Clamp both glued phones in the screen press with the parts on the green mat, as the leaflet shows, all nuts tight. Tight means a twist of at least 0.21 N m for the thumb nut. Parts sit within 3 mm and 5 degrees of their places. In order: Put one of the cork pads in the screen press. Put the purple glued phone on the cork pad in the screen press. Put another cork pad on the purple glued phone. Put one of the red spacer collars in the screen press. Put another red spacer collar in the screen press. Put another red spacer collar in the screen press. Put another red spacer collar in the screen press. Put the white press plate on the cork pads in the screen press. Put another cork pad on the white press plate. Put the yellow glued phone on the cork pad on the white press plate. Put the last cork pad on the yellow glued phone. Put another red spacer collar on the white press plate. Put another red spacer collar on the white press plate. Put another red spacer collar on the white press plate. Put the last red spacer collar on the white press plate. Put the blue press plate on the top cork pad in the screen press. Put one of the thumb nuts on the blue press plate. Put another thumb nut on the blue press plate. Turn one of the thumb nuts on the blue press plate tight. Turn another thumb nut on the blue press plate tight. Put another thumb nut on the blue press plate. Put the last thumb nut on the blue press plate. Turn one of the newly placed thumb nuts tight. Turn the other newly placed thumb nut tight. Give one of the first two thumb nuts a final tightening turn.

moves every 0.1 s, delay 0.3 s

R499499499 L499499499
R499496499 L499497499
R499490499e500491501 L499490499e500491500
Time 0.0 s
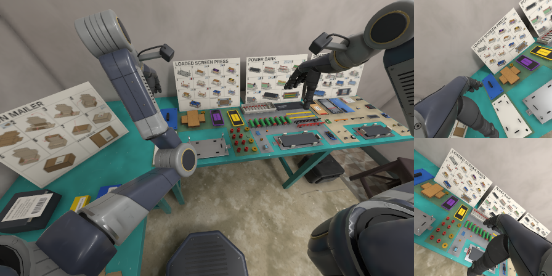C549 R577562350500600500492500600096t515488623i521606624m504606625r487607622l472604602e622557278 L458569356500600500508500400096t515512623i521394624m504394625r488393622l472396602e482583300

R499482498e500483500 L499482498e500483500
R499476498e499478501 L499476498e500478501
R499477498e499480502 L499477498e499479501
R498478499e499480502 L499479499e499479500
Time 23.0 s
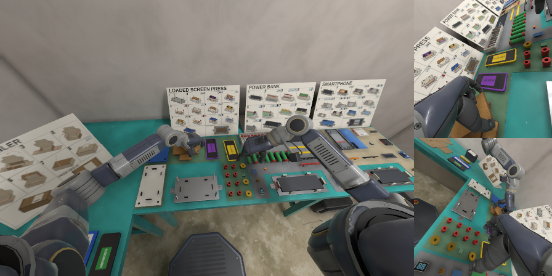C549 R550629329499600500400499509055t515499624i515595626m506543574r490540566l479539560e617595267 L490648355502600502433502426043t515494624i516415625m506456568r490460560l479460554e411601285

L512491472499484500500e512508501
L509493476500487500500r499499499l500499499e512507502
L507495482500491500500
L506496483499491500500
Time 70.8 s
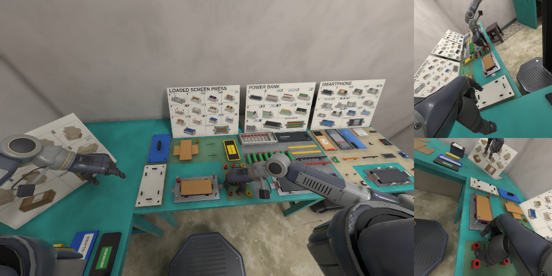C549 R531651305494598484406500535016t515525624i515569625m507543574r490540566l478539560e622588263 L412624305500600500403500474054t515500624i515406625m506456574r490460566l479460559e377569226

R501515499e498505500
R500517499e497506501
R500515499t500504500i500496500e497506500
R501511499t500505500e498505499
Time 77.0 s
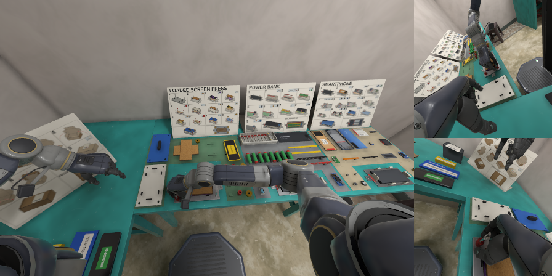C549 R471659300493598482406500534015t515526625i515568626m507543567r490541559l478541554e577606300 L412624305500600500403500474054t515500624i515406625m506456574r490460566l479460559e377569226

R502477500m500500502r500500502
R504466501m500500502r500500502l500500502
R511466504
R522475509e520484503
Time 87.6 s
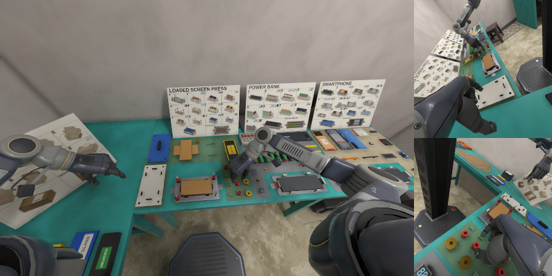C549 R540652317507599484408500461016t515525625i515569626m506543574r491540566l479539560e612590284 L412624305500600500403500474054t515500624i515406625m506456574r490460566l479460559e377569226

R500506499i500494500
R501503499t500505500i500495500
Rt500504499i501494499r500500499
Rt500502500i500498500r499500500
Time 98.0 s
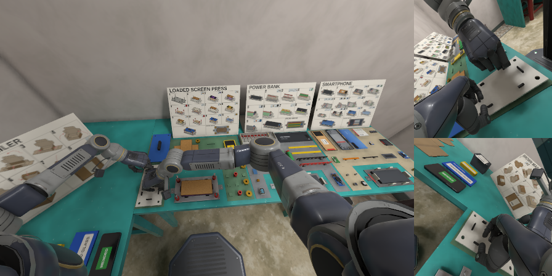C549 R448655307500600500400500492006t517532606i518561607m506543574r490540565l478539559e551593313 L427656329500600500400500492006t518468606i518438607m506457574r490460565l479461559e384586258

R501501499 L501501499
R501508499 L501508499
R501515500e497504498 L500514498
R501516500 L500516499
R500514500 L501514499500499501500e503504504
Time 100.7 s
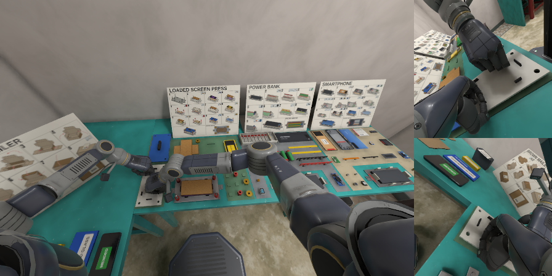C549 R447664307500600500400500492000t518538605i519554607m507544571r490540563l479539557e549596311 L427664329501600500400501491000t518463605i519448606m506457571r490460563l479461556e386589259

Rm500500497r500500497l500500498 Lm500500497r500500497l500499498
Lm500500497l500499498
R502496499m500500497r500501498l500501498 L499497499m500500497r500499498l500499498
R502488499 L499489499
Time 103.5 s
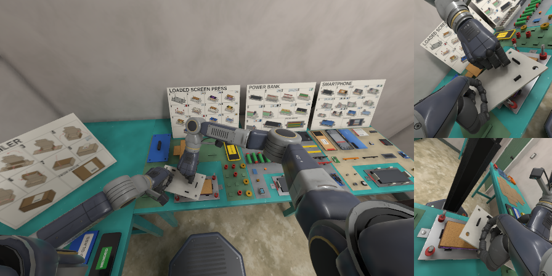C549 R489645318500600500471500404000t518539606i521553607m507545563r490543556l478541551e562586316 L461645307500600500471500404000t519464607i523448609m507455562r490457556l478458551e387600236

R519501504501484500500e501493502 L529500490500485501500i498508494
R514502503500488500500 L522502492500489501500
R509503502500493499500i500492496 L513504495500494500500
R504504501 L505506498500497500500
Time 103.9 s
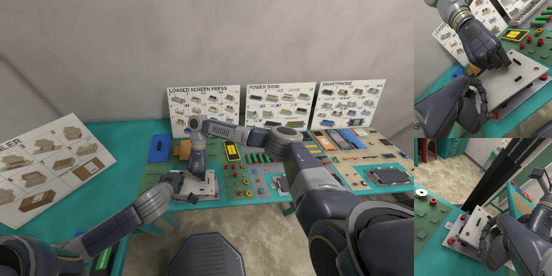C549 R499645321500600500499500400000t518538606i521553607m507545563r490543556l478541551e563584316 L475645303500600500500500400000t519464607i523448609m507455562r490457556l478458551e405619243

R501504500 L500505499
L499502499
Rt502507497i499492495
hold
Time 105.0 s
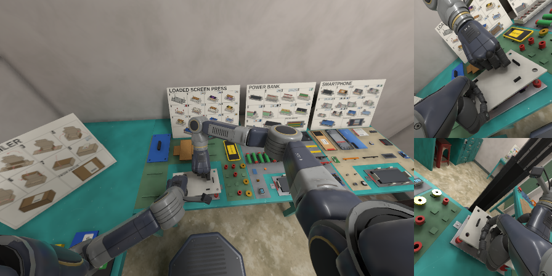C549 R502647322500600500508500400000t518538606i521553608m507545563r490543556l478541551e562583317 L480647301500600500509500400000t518463606i519448608m507455562r490457556l478458551e415625244

R500504499 L497504501500503500500
R501505499 L498505500
R501505498 L499506499e497499496
R501505499 L499506499e498499496
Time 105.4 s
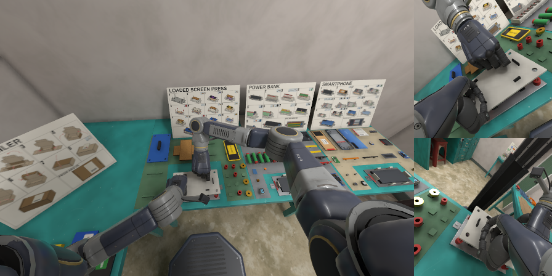C549 R502648322500600499504499400000t518538606i521553608m507545563r490543556l478541551e563584316 L479648302501600499505499400000t518463606i519448608m507455562r490457556l478458551e413624244

R501505499 L499505499
R500505499 L499505499
R500505500 L499505499
R500505500 L499506500
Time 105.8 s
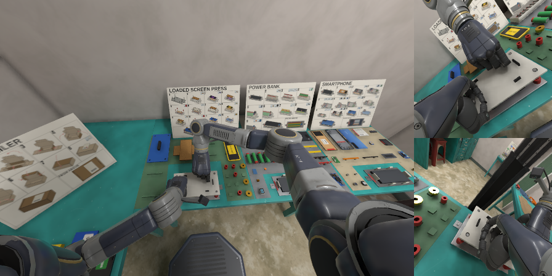C549 R502651322500600499504499400000t518538606i521553608m507545563r490543556l478541551e563585316 L479651302501600500504500400000t518463606i519448608m507455562r490457556l478458551e412623244

R501505499 L499506499
R501505499 L499505499
R501505499 L499505499
R501505499 L500505499
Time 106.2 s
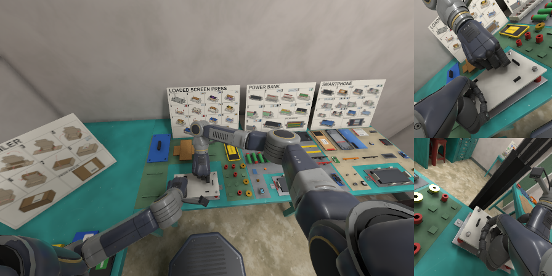C549 R502653322501600499504499400000t518538606i521553608m507545563r490543556l478541551e562586315 L479653302501600500504500400000t518463606i519448608m507455562r490457556l478458551e411622244

R501505499 L500505499
R501505499 L500505499
R500504499 L499506499
R500504499 L499506499
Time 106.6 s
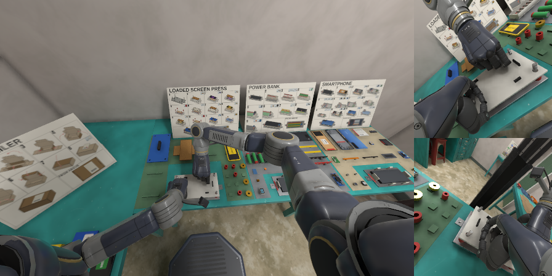C549 R502656322501600499504499400000t518538606i521553608m507545563r490543556l478541551e562588315 L479656302500600500504500400000t518463606i519448608m507455562r490457556l478458551e410622244

R501504499 L500504499
Re498498502
hold
R501500500500500500500
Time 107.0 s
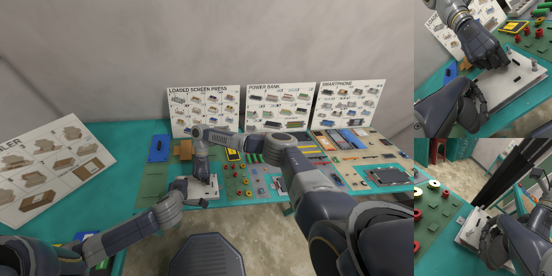C549 R502658322501600499504499400000t518538606i521553608m507545563r490543556l478541551e561589314 L479658302501600500504500400000t518463606i519448608m507455562r490457556l478458551e409621244

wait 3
Rt501504498i499495497 L500501499t501496498i501504497
R500501499t500501500i500499500 L500502499t500499500i500501500
Rt500499500i500501500 Lt500501500i500499500
Rt500497500i500503500 Lt500503500i500497500
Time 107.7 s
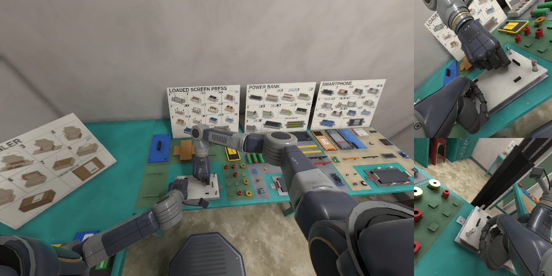C549 R502658322501600499504499400000t518538606i521553608m507545563r490543556l478541551e561588315 L479658302500600500504500400000t518463606i519448608m507455562r490457556l478458551e409621244

Rt501496500i501504500 Lt500504500i500496500
Rt500492500i500510501m500499502r500499502l500499501 Lt500508500i499489501m500501502r500501502l500501501
Rt499491501i499511501m500499506r500497503l500499503 Lt500509501i498487501m500501507r500502504l500502504
R501500499t499491501i497511500m499500507r500498506l500499503 Lt499509502i497487501m500501508r500504505l501503504
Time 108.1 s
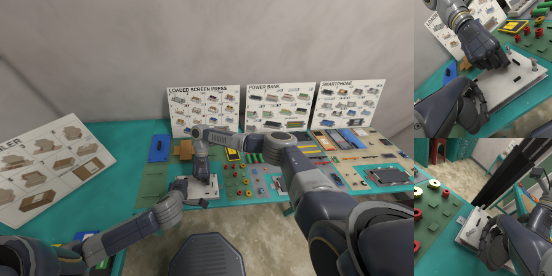C549 R502658322501600499504499400000t518536606i521554607m507545563r490543556l478541551e561588315 L479659302501600500504500400000t518465606i519447607m507455562r490457556l478458551e409621244

Rm499500506r500499504l501499505 Lt499506501i498491501m500501507r500501506l501501505
R500496499t500500501i497502500m499500506r500500507l501499506 L500497499t499499501i499497501m500500506r500501507l501501506
R500489499t500503499i499496499r500500504 L500490499t500498500i500502500r500500504l500500504
R499479501500502500500t500507497i500493498m501500500r500501500l501500500 L499478499500502499500t500494498i501507498m500500499r500499500l501500500
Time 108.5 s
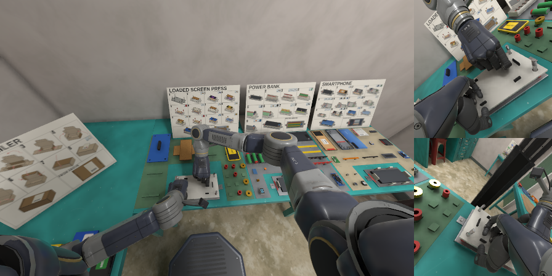C549 R502658322501600499504499400013t518527606i519566607m506544569r490540561l478540554e561588315 L479658302501600500504500400014t518474606i517434607m507456569r490460560l478461555e408621244

R498470502500504500500t500508496i501491497m501500497r500500497l500500497 L495468499500504500500t501492497i502509497m500500497r500500497l501500497
R496473505500508500500t500499501i500501501m500500501r500500501l500500501 L487469500500508500500t500500499i500500501m500500501r500500501l500500501
R492485508500514500500t500500501i500500501m500500501r500500501l500500501e502493502 L478478501500513500500t500499500i500500501m500500501r500500501l500500501
R489494510500517500500t500497502i499504502m500500502r500500502l500500502e500497501 L472485501500516500500t500502502i499497502m500500503r500500503l500500502e462468485
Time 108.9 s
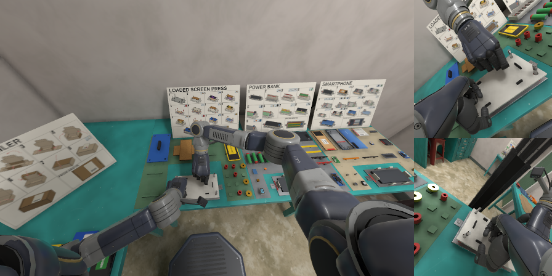C549 R502652322501600499502499400007t518531605i518562606m506544572r490541564l479539558e562587315 L478652302501600499502499400010t517471606i518436606m507456572r490459564l479461558e409621244

R488499512500518500500t500499501m500500502r500500501l500500501e498501500 L469488500500517500500t500501501i500502500m500500501r500500501
R489500511500518501500e501502499 L468489500500518500500t500500501i500499501l500500501
R490499511500518501500r500500501 L469489500500519500500
R490499512500518501500 L470489500500518500500
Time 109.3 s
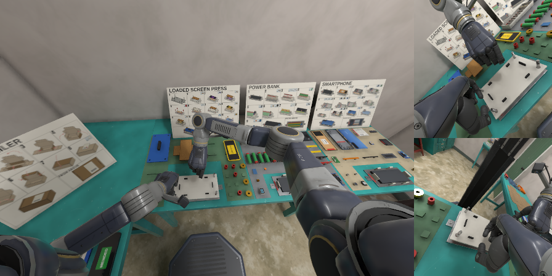C549 R498646326501600499480499402007t518531606i518563607m507544573r490541565l479539559e563584316 L468643303501600499481499402008t517470606i518437607m507457574r490460566l479461559e398613241

R489501511500518500500 L470489500500518499500
R489501512500519500500 L469489500500518499500
R489501512500519501500 L469489501500518499500
R490502511500518501500 L470489501500518500500e493453491
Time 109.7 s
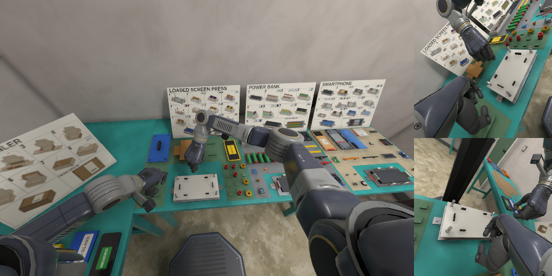C549 R493646332500600499454498411008t518530606i518564607m506543575r490540566l479539559e564585316 L454638303500600499455499411008t517469607i518436608m507457574r490460566l479461560e382590231

R491504511500518500500 L470489501500518500500e499476490
R490504512501518500500e502501499 L470489501500519500500e501494489
R489504512501518501500e502501499 L470488500500519499500e502504493
R490503511500518501500 L470488500500519499500e501507498
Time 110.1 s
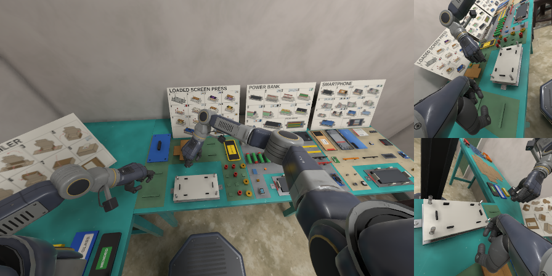C549 R487647337499600498431498428008t518530606i518564607m506543575r490540566l479539559e564587315 L439633304499600499432499427008t517469607i518436608m507457574r490460566l479461560e377565226

R490504511500519501500 L470489500500519500500e500506505
R490503512501518501500 L472489500500518500500e499504508
R490503512500518500500 L474490501500517500500e498501511
R490504511500518500500 L478492501500514500500e498500513
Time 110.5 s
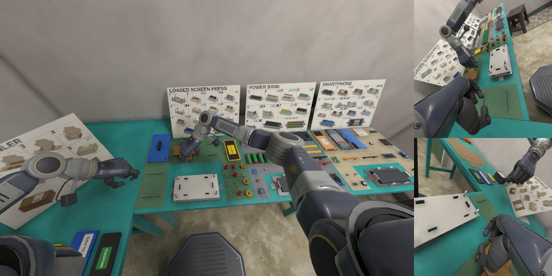C549 R482649343498600498413498450008t518530606i518564607m506543575r490540566l479539559e565588315 L425628305500600500414500449008t517469607i518436608m507457574r490460566l479461560e377564222

R490504510501517501500 L484494500500510501500e498497509
R492502508500515501500 L491496499500506501500
R495501506500511500500 L496497499500504500500
R496501503501507500500
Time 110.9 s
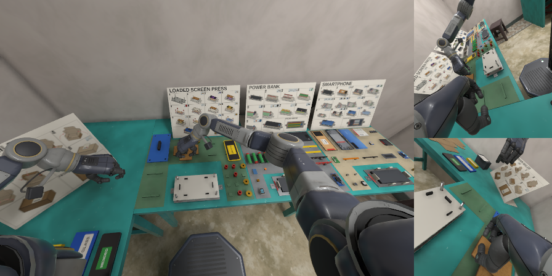C549 R477651349498600499403498476008t518530606i518564607m506543575r490540566l479539559e565589314 L414624305501600500405501470008t517469607i518436608m507457574r490460566l479461560e377565225

R498501501 L500500499
R500500500500501501500
R501499500500501501500
hold
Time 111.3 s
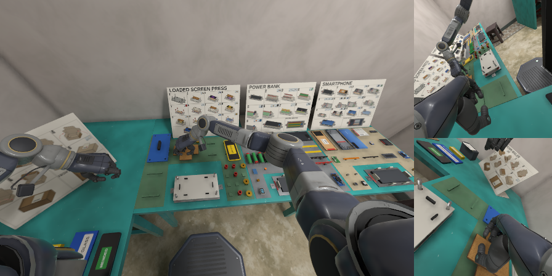C549 R475652351498600500400498491008t518530606i518564607m506543575r490540566l479539559e565589314 L412623305501600500403501475008t517469607i518436608m507457574r490460566l479461560e377565226

hold
Ri500500501
Rt500497504i499504506
Rt500489513i497516515
Rt501474518i496531516
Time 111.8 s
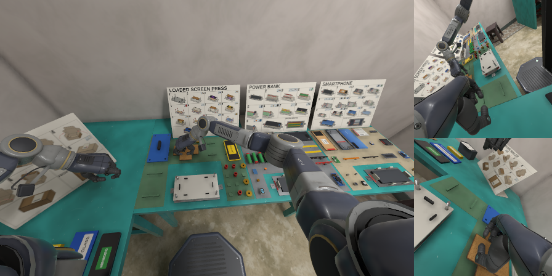C549 R475652352497600500400497492008t518530606i518564607m506543575r490540566l479539559e565590314 L412623305500600500403500475008t517469607i518436608m507457574r490460566l479461560e377565226

Rt500465512i499535508
Rt498471504
Rt498483499
Rt498493499
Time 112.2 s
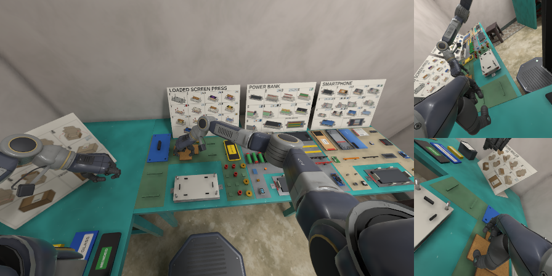C549 R475652352497600500400497492039t518512623i514589625m506544575r490540566l479539559e565590314 L412623305500600500403500474008t517469607i518436608m507457574r490460566l479461560e377565226

Rt499497499i500501500
hold
hold
hold
R501507499t500510502i500492502
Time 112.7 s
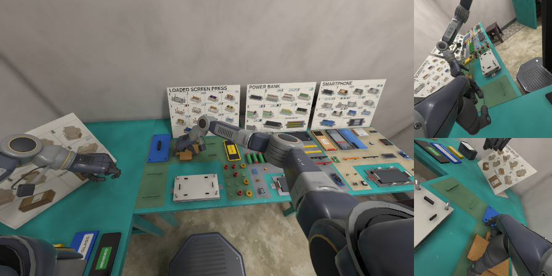C549 R475652352497600500400497492071t516489623i515605624m506544575r490540566l479539559e565590314 L412623305500600500403500474008t517469607i518436608m507457574r490460566l479461560e377565226

R501515499i500489502
R501517499i500492501
R501515499t500502500i500498500
R501511499t500508501i500493501m500500498r500500499l500500499
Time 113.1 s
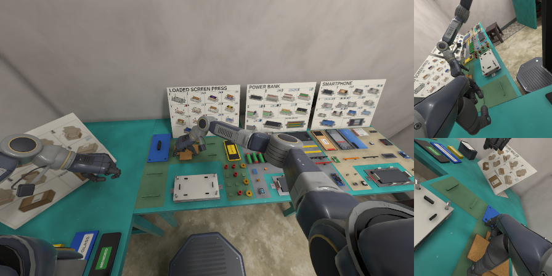C549 R475653352497600500400497492069t515490623i515604624m506544575r490540566l479539559e564590314 L412623305500600500403500474008t517469607i518436608m507457574r490460566l479461560e377565226

R501506499t500505500i500493500m500500499r500499500l501500500
Rt500510500i500490500r500500501
R501500499t500507499i500493499m500500501r500500501l500500501
Rt499503499i500502499
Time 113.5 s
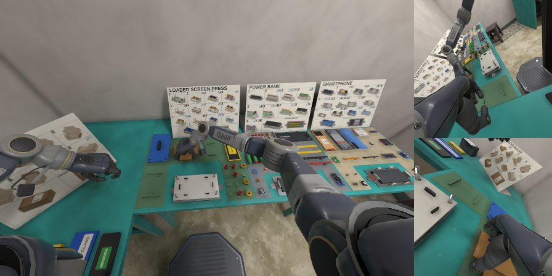C549 R475660352497600500400497492055t516499625i515594626m506544574r490540566l479539559e563594312 L412623305500600500403500474008t517469607i518436608m507457574r490460566l479461560e377565226

Rt500503500i501495500m500500499r500500499l500500499
Rt500511501i501486500m500500497r500500497l500500497
Rt501517500i501479499l501500497
R501497499500501499500m500500497r500500497e499495502
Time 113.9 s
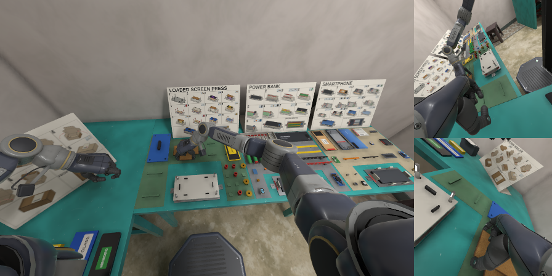C549 R475661352497600500400497492045t515505624i515588625m506544574r490540566l479539560e562594312 L412623305500600500403500474008t517469607i518436608m507457574r490460566l479461560e377565226

R501488498t501521498i501480498m500500497r500500497l501501498e503490504
R501478497500502500500m500500497r500500497l501500498e508489504
R501474493500507500500m500500497r500500497l500500498e515488503
R501475488500513500500m500500497r500500497l500500498e520487502
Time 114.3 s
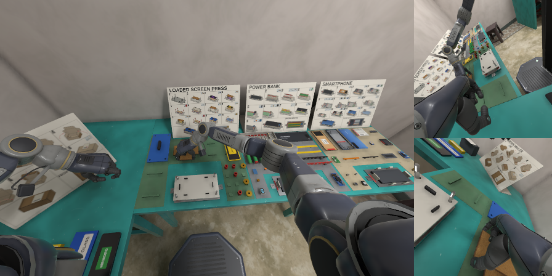C549 R475661352497600500400497492044t515505625i515585626m506544571r490540563l479539557e562593312 L412624305500600500403500474008t517469607i518436608m507457574r490460566l479461560e377565226

R501481484500516500500e521487501
R501486481500518501500t500516498i501488498m500500497r500501497l500501498e518485502
R501488481500519501500t499488501i499516501m500500506r500500505l500499504e514485502
R501488482499518500500m500500506
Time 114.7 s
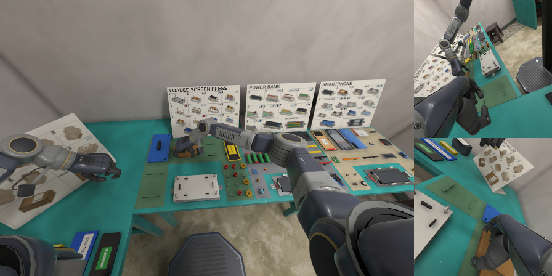C549 R475651349498600500400498504030t516515624i515575625m506544567r490540560l479540554e569588314 L412624305500600500403500474008t517469607i518436608m507457574r490460566l479461560e377565226

R501493488499511500500m500500506
R501498496t500494500m500500504l500500502
R501500499500501500500r500500502l500500502
hold
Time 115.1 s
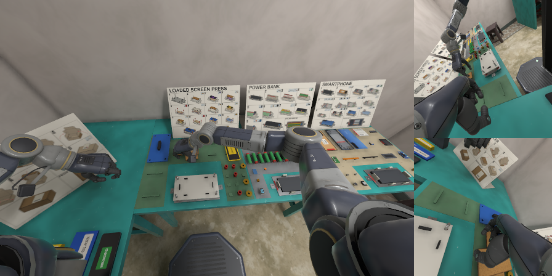C549 R475645341497600501405497530029t515517624i515578625m506543570r491540562l479539556e576582314 L412624305500600500403500474008t517469607i518436608m507457574r490460566l479461560e376565226

R501499499
R501499499t500495500i500505500
Rt500488500i500512500
hold
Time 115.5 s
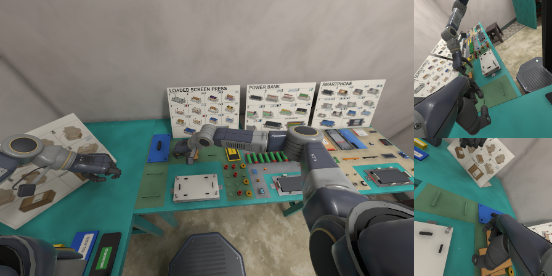C549 R475645340497600501406497534037t515511624i515583625m506543574r491540565l479539559e576582314 L412624305500600500403500474008t517469607i518436608m507457574r490460566l479461560e376565226

hold
hold
hold
hold
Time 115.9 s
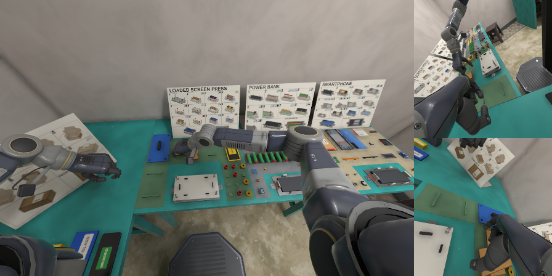C549 R475645341497600501406497534053t515500624i515594625m506543574r491540566l479539559e576582314 L412624305500600500403500474008t517469607i518436608m507457574r490460566l479461560e376565226

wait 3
R511497497500499500500 L509502506
R523495496500498500500 L517506514500501500500
R535492495500497500500 L527510522500502500500
R544490493500496500500e538493485 L533513528e500506539
R549489492500495500500e541491480 L537514531500502500500e502506544
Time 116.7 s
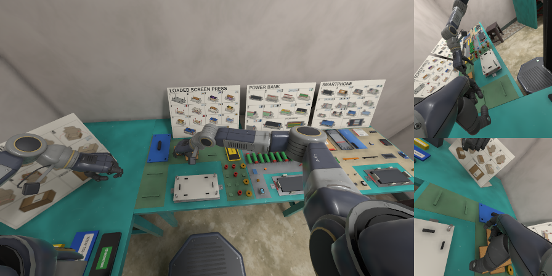C549 R478644340498600501406497533055t515499624i515595625m506543574r491540566l479539559e578582314 L414625307501600500403501475008t517469607i518436608m507457574r490460566l479461560e377565228

R551489491500495499500e541493476 L537514532e506508546
R551489491499495499500e539495472 L537515533501502500500e509509546
R551489491499495499500e536496470 L537515532501502500500
R551489492500495499500e533495468 L537514532501502500500
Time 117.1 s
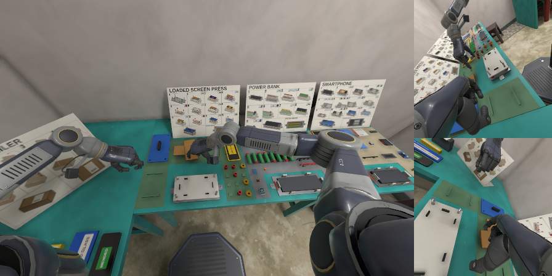C549 R497640337497600501404497527055t515499624i515595625m506543574r491540566l479539559e594579307 L428631320501600499403501478008t517469607i518436608m507457574r490460566l479461560e376569244

R551489492500495499500e530496466 L537514532
R551488492499495499500e526496466 L537515532501502500500
R551489491499495499500e522497466 L537515533
R548490492499495499500e518496469 L537514533501502500500
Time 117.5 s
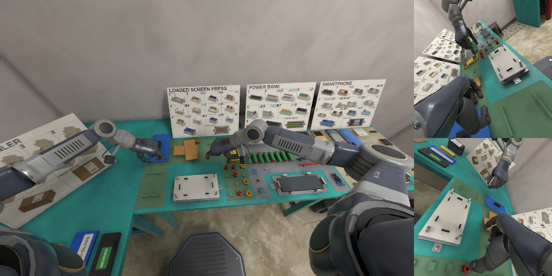C549 R519635334499600501402498520055t515499624i515595625m506543574r491540566l479539559e611577293 L444638335501600500402501481008t517469607i518436608m507457574r490460566l479461560e382572264

R544490493499495499500e514496473 L536514532501502500500
R534492495e509498480 L536515532501502500500
R523495496500498500500e505499487 L536515532501502500500
R513497497500498500500 L534514531
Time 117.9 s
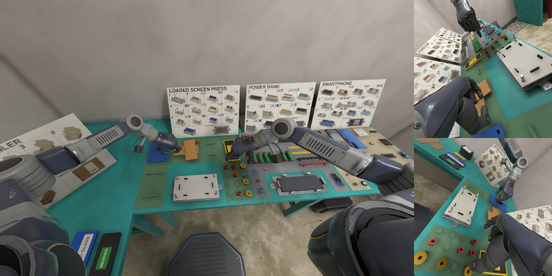C549 R541631330499600500401499513055t515499624i515595625m506543574r491540566l479539559e621576277 L461645350501600500401500484008t517469607i518436608m507457574r490460566l479461560e393577283

R507498498 L531512528501501500500
L524509521501501500500
L516506514501501500500
L508503508
